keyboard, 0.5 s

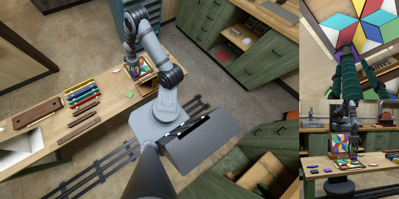R -131 783 572, 0 100 0, 68 0 74, 64. Base. Camera 840, 0 93 36, 100 0 0

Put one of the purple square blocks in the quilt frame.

> d1 f4 x6
